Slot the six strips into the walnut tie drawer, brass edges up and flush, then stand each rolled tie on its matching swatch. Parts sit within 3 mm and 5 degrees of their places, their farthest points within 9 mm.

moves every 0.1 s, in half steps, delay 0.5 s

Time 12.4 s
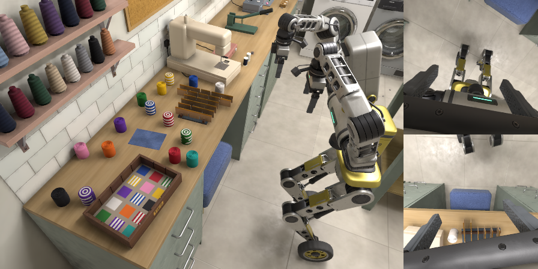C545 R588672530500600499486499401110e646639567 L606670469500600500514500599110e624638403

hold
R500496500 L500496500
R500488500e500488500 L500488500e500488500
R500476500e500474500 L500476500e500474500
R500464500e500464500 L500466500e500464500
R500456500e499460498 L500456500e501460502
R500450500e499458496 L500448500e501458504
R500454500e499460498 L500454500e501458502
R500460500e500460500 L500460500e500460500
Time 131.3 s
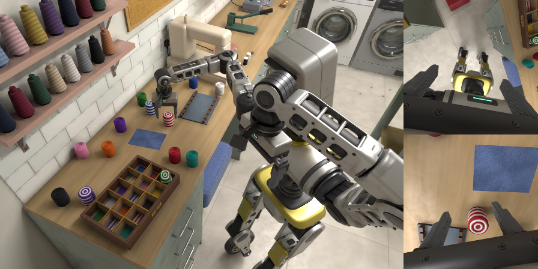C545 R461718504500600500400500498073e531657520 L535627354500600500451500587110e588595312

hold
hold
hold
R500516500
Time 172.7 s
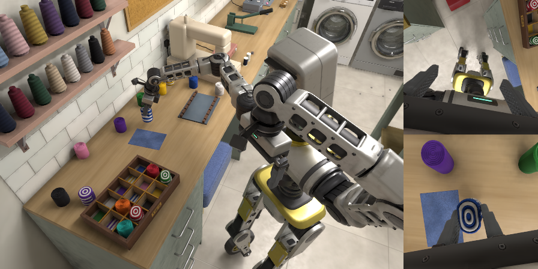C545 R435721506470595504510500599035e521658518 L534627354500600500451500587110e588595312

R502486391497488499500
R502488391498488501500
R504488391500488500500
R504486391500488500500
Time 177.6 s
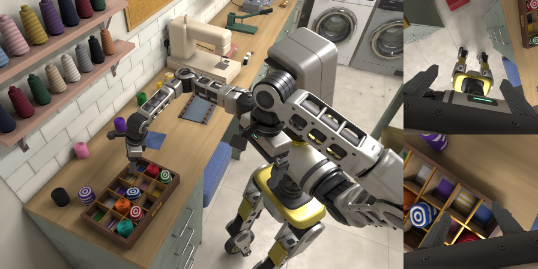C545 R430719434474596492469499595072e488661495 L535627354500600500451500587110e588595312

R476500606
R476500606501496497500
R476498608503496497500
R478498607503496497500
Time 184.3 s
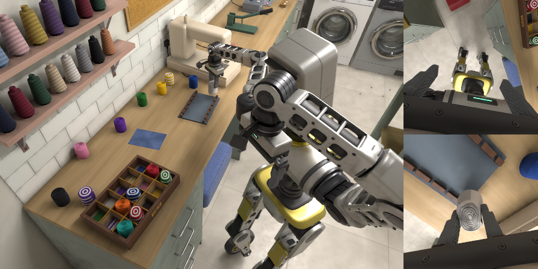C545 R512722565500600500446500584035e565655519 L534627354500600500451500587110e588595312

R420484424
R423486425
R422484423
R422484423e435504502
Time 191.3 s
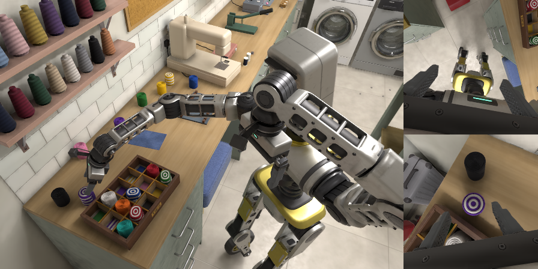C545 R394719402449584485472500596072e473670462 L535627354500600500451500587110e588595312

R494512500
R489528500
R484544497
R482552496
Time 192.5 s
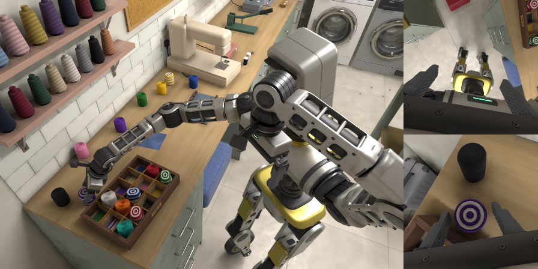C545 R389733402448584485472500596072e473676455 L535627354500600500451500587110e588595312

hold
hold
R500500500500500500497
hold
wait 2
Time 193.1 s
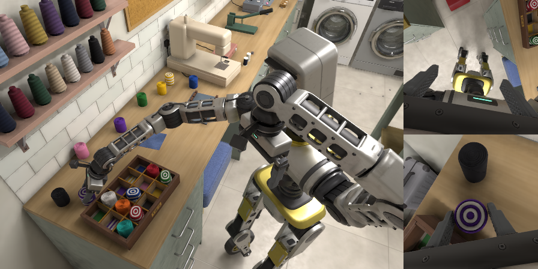C545 R389733402448584484470500595038e473676456 L535627354500600500451500587110e588595312

R500482500
R503464501
R516444498
R534430499500504500500
R555422500500506500500
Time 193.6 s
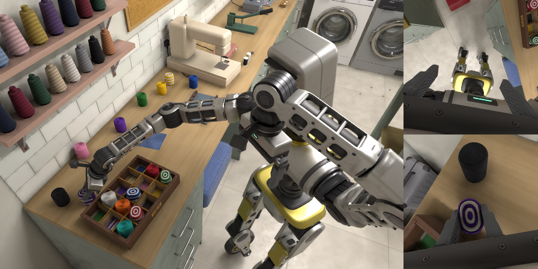C545 R389733402448584484470500595035e473676456 L535627354500600500451500587110e588595312

R572422500499508498500e508464552
R580424499499508498500e507466544
R580424499500508500500e506468534
R580424499500508500500
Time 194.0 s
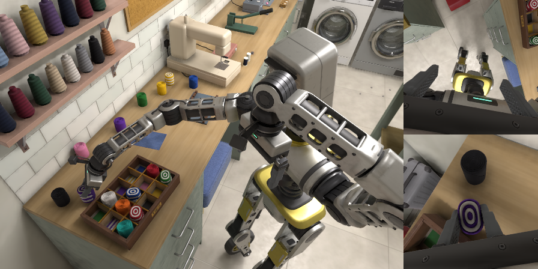C545 R392724401448584484471500596035e473672461 L534627354500600500451500587110e588595312

R582426497501508497500
R583430484501510497500
R578442468500514500500
R550482442500516500500
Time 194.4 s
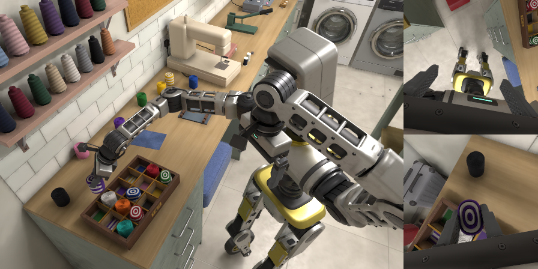C545 R409705401447584487477500597035e474665471 L534627354500600500451500587110e588596312

R516524420499516498500
R485556416499514498500
R469568424500510500500
R465566436501506502500
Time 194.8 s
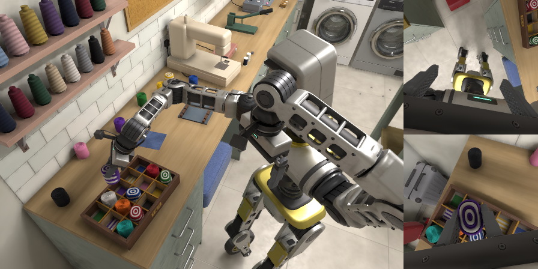C545 R427690398446584492485500599035e474659471 L535627354500600500451500587110e588596312

R469558449501506502500
R480546467
R490536484
R496518495
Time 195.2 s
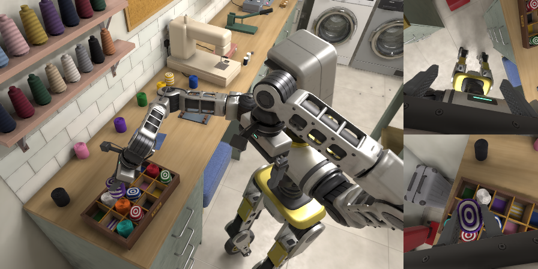C545 R427698383446584497494500600035e471663453 L534627354500600500451500587110e588596312

R500506500
hold
hold
R498512501
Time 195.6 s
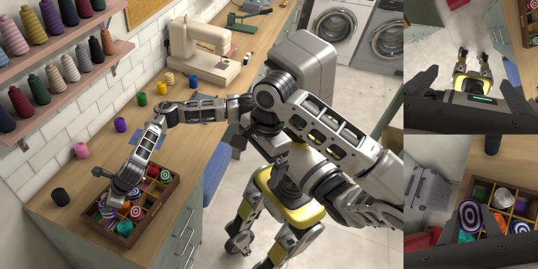C545 R421710374445584499498500600035e471667443 L534627354500600500451500587110e588596312

R498528501
R498540501
R500546500
R500550500
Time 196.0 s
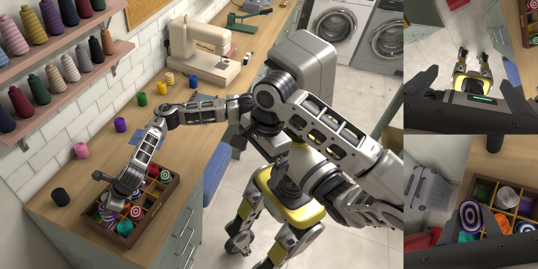C545 R421711373445584499498500600035e471668443 L535627354500600500451500587110e588596312

R500546500
R500538500
R500528500
R502516499
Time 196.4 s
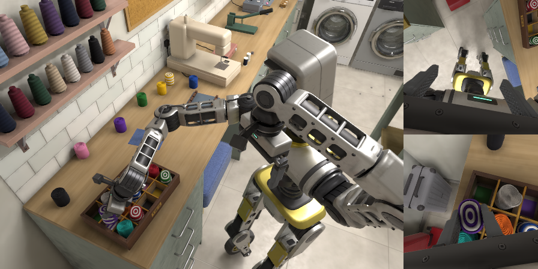C545 R421717374445584499498500600035e471671443 L534627354500600500451500587110e588596312

hold
hold
hold
R500500500500500500513
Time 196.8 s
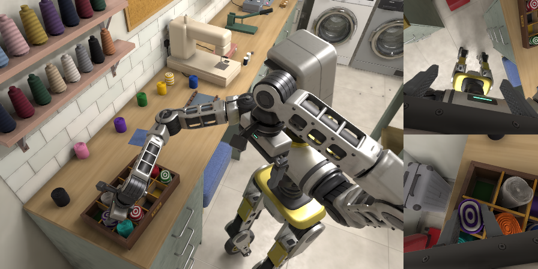C545 R421728374445584499498500600035e472675443 L534627354500600500451500587110e588596312

hold
hold
hold
hold
hold
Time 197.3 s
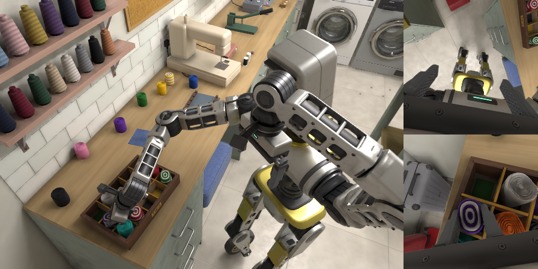C545 R421728374445584499498500600040e472675443 L534627354500600500451500587110e588596312

R498484501
R499468504
R497458520499502498500
R494458542499506496500
R489472572498508494500e499476564
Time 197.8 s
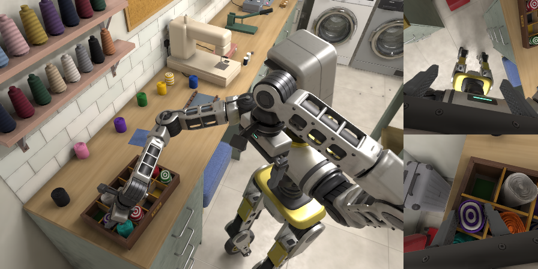C545 R421728374445584499498500600048e472675443 L535627354500600500451500587110e588596312

R488490593497510492500e504486579
R486500605497512492500e510496583
R486502605497512492500e513494580
R483498603498512494500
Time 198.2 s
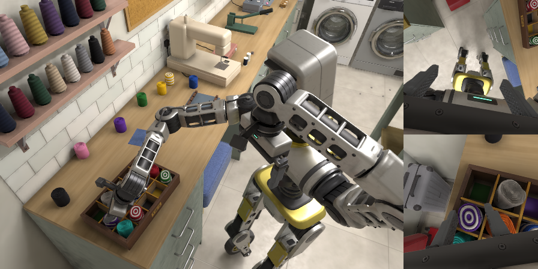C545 R420719380447585500501501600048e471672447 L535627354500600500451500587110e588596312

R483498603498512494500
R486498605497512492500
R486500605499512492500
R486500605500512494500
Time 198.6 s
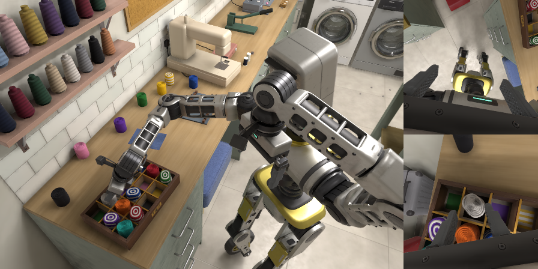C545 R417719400451587502508502600048e473669465 L534627354500600500451500587110e588596312

R486500605500512494500
R486498605498512494500
R485498603498512494500
R486498605500512494500
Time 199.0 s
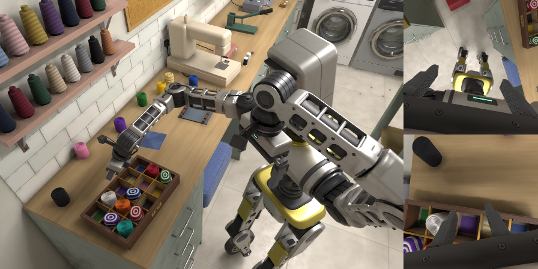C545 R414718423456589505517503598048e479668480 L535627354500600500451500587110e588596312

R486498605500512494500
R485498603500512494500
R485498603500512494500
R486500605500512494500
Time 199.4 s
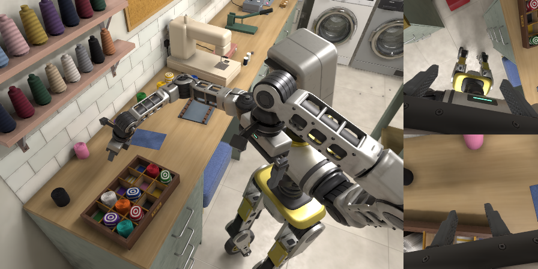C545 R411718448461592508527503596048e485666491 L535627354500600500451500587110e588596312

R486498605500514494500
R485498603501514496500
R486498600501512496500
R489500589501510496500e495490498
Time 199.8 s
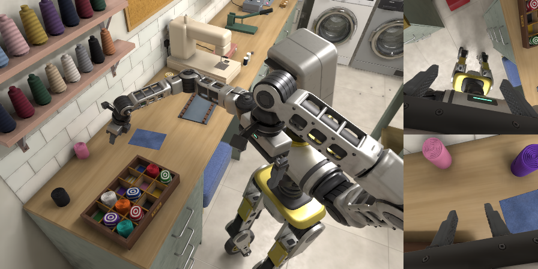C545 R408718471466593511536502593048e490664497 L535627354500600500451500587110e588596312

R490502574501508496500e495494491
R493510547502506499500
R497520522500504500500
R498514507
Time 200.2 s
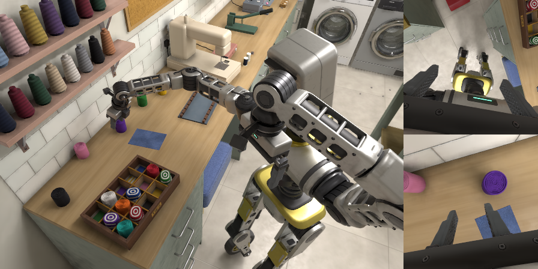C545 R405717494471595514545501589048e492664499 L535627354500600500451500587110e588596312

R499504503
hold
hold
R496514501502500499525
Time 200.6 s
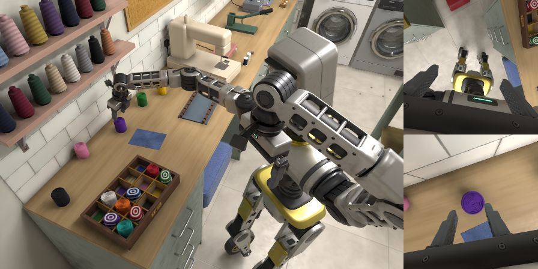C545 R404720503473595515548500588048e490664498 L535627354500600500451500587110e588595312

R495532504
R493548505500500500500
R491552505
R493546505
R495532504
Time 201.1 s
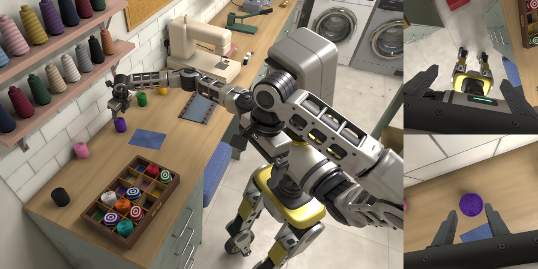C545 R403720503473595515548500588049e490664497 L535627354500600500451500587110e588595312

R496516501
hold
hold
R500500500
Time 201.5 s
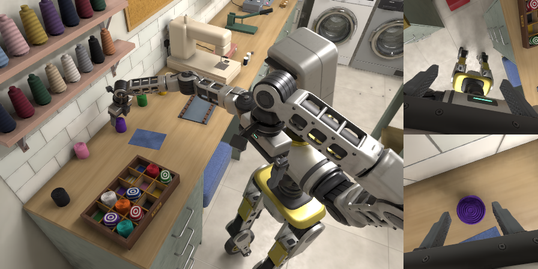C545 R402730504473595515548500588073e488668494 L534627354500600500451500587110e588595312

R500500500500500500464
R500500500500498500500
R500500500500496500500
hold
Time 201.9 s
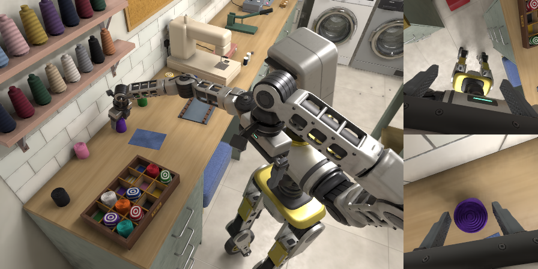C545 R401734504473595515548500588073e487669493 L535627354500600500451500587110e588595312

R500500500500498500497
hold
hold
hold
hold
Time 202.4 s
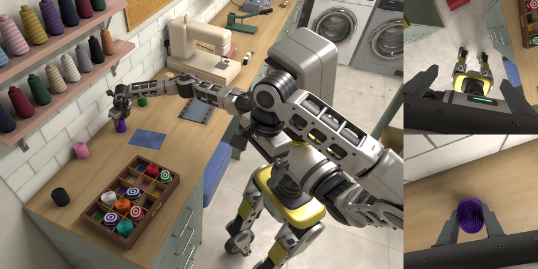C545 R401734504473595515547500588038e487669493 L535627354500600500451500587110e588595312

R500484500
R501468496
R505456479500496500500
R511452458499490498500
R515462429499484498500
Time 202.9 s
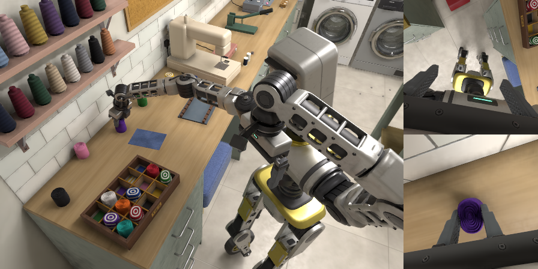C545 R401734504472595514546500589035e487669493 L535627354500600500451500587110e588595312

R520476406499478498500
R523482397499476498500
R523482397499476498500
R522482395499476498500
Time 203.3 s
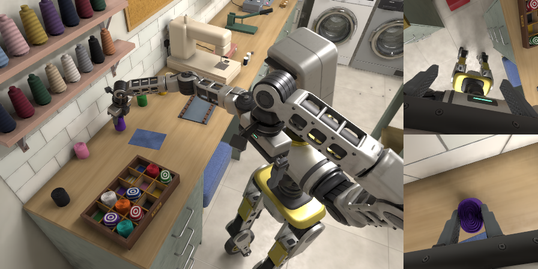C545 R402725500472595513543500590035e489666496 L535627354500600500451500587110e588595312

R522482395499476498500
R523482397499476498500
R522484395497476499500e479494478
R522484395498476501500
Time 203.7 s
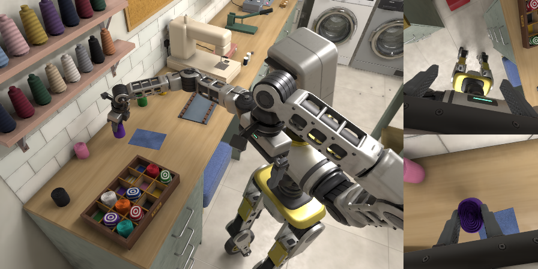C545 R407720478472596508527500596035e490664498 L535627354500600500451500587110e588595312

R525482396500476500500
R525482396500476500500
R522482395498476501500
R521482397499476503500
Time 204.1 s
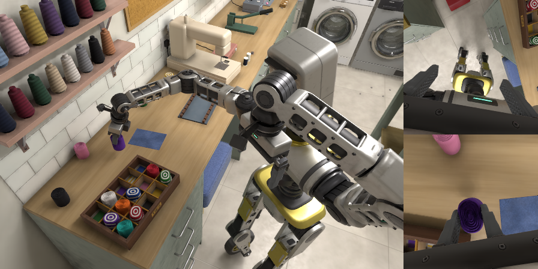C545 R412717455471596503509500600035e487664494 L534627354500600500451500587110e588595312

R522482399499476503500
R519484411501478502500
R516488424500482500500
R511504452500490500500
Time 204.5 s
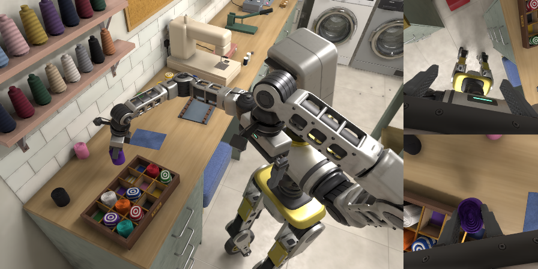C545 R418712429471596496488500599035e482664486 L534627354500600500451500587110e588596312

R506516475498494501500
R503514490
hold
hold
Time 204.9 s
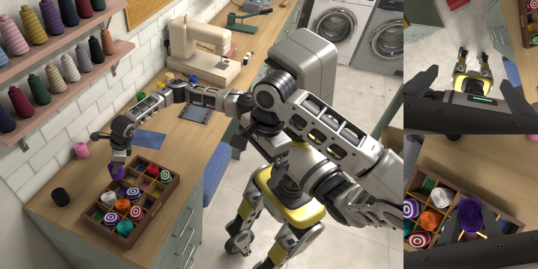C545 R421709412470595493475500597035e477665476 L535627354500600500451500587110e588596312

R500512500
R500528500
R500540500
R500546500
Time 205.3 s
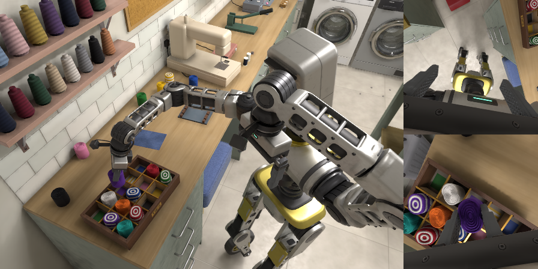C545 R422712409470595491472500596035e476666475 L534627354500600500451500587110e588596312

R500548500
R500548500
R500540500
R500528500
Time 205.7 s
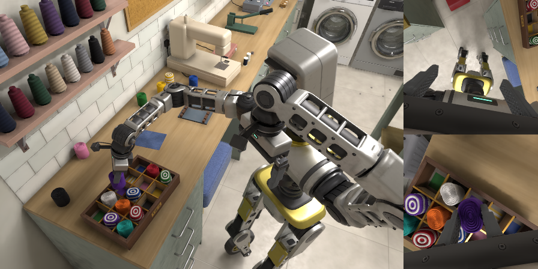C545 R422718409470595491472500596035e476668475 L534627354500600500451500587110e588596312

R500514500
hold
hold
hold
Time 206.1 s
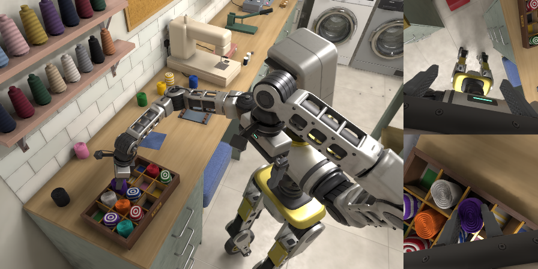C545 R422727409470595491472500596035e477671474 L534627354500600500451500587110e588596312

R500500500500500500513
hold
hold
hold
hold
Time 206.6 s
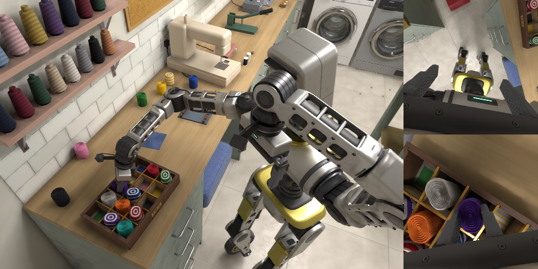C545 R422729409470595491472500596035e477672474 L534627354500600500451500587110e588596312

hold
R500484500500500500525
R499468503
R499458522503504501500
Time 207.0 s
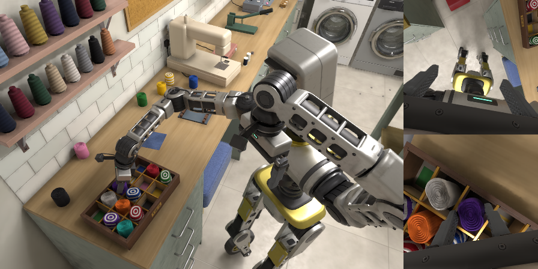C545 R422729409470595491472500596048e477672474 L535627354500600500451500587110e588596312

R501460544503508503500e512476534
R502472573502512506500e524480555
R502492597505516507500e535486568
R501500606505518509500e538486567
R499498606505518509500
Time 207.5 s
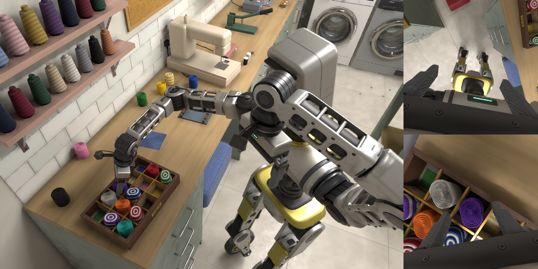C545 R422722412469595493474499597073e477670476 L534627354500600500451500587110e588596312

R502498608503518509500
R502500608503518509500
R501500606503516509500
R501500606503516509500
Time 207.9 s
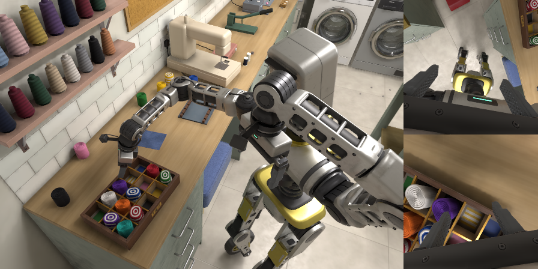C545 R422720429464593498484496599073e484666489 L534627354500600500451500587110e588596312

R502498608504518511500
R502498608504518511500
R502500608503516509500
R501500606501516510500
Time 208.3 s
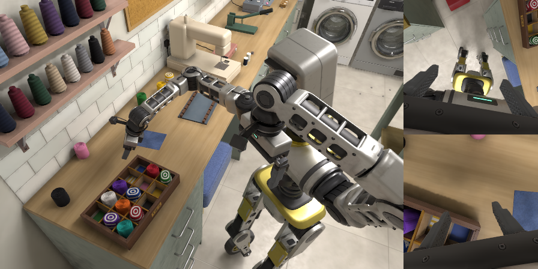C545 R423719456457590507499492600073e495663502 L534627354500600500451500587110e588596312

R501498606502516512500
R501498606502516512500
R504498607502516512500
R504498607501516515500
